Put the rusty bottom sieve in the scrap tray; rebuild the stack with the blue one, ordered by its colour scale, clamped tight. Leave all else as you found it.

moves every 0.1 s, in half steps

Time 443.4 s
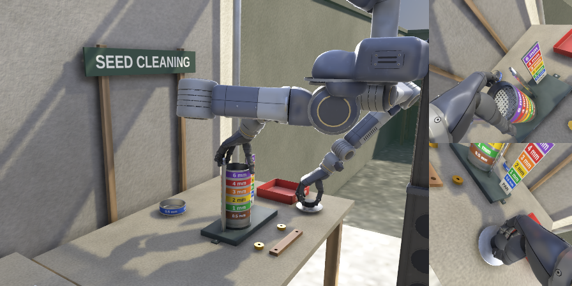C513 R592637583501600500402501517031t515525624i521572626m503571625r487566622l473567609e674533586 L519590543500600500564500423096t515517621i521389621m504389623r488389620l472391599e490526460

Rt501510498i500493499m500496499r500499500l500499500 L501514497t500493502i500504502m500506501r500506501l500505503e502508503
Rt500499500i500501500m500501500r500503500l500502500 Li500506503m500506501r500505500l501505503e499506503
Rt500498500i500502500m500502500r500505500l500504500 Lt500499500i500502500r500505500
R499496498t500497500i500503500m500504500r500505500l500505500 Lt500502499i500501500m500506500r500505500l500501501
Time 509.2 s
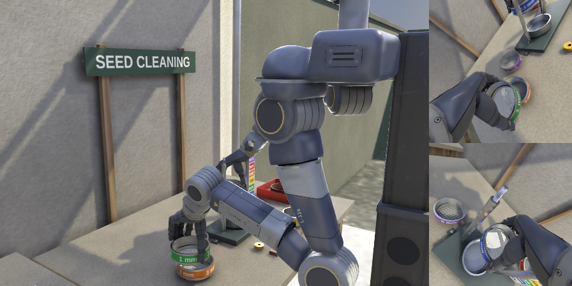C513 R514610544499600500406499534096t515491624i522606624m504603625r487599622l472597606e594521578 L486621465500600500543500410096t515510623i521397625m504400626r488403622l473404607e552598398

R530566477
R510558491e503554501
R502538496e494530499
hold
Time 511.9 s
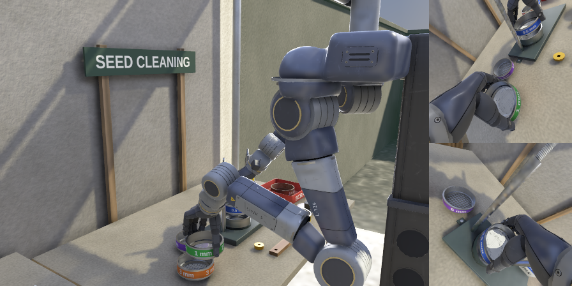C513 R518622541500600500406500534096t514490624i522605624m504602626r487599622l472597606e592539585 L495621472500600500543500410096t515510623i521397625m504400626r488403622l473404607e561598406

R477498480 B496485499
R477498477t502544502i497474505r501494501 B496484500
R477498477 B496484500
R477498477 B495484500
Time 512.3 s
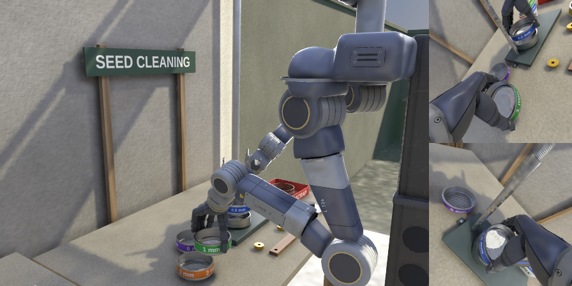C513 R518622541500600500406500534096t515490624i521606624m503601626r487598622l472597606e591541588 L500621477500600500543500410096t515510623i521397625m504400626r488403622l473404607e566599410

R477498477e466508489 B495484500
R476498475e463504489 B496484500
R477498477 B496484500
R475498478 B496484500
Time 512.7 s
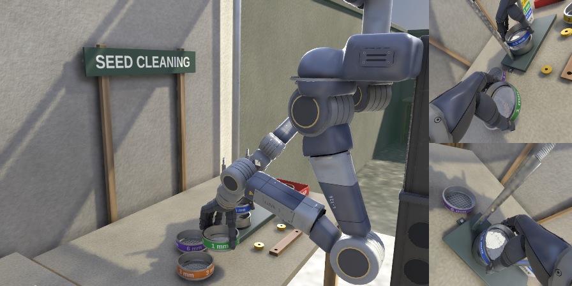C513 R518622541500600500406500534096t515490624i521606624m503601626r487598622l472597606e589543590 L506622482500600500543500410096t515510623i521397625m504400626r488403622l473404607e572599415

R477498480 B495485500
R478498479 B496485500
R480498477 Lt497464502 B496486500
R481498479e472500487 B496486499
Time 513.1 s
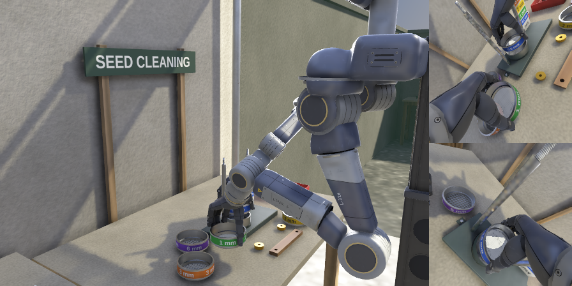C513 R518622541500600500406500534096t515490624i521606624m503601626r487598622l472597606e588545592 L511621487500600500543500410096t514510623i521397625m504400626r488403622l473404607e577599419

R480500482 B496487499
R482498484t500544502 B497488500
R484498484 B497489500
R485498486 B497490500
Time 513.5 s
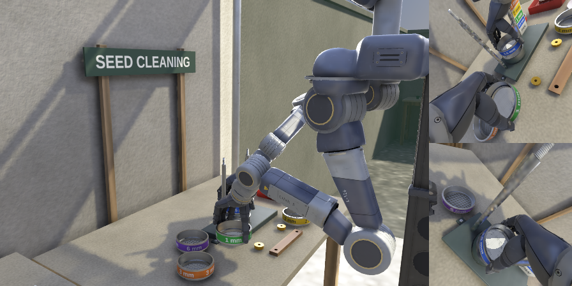C513 R518622542500600500406500534096t515489623i521606624m503601626r487597622l472597606e588545592 L515622490500600500543500410096t514510623i521397625m504400626r488403622l473404607e581599423

R488498486 B498491500
R492498488 B498493500
R492498491 B498494500
R492498491 B498495500
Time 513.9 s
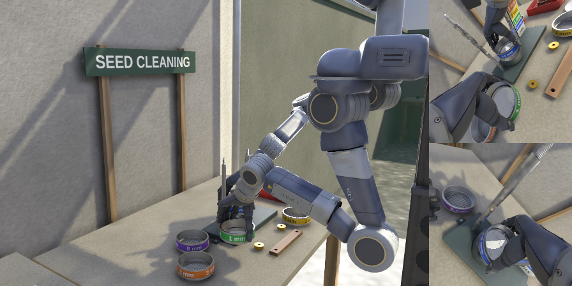C513 R518622542500600500406500534096t515489623i521606624m503601626r487597622l472597606e588546593 L518622492500600500543500410096t514510623i521397625m504400626r488403622l473404607e584599425

R495498493 B499496500
R499498496t499545502i498473505m501484500r501496500 B499497500
hold
hold
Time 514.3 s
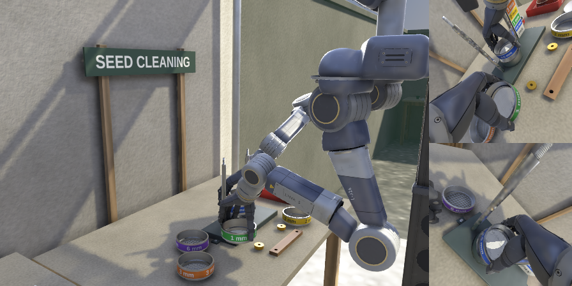C513 R519622541500600500406500534096t514489623i521605625m503601626r487598622l472597606e588546593 L519621493500600500543500410096t514510623i521397625m504400626r488403622l473404607e585599426

hold
R498508497
R495516496
R498522497
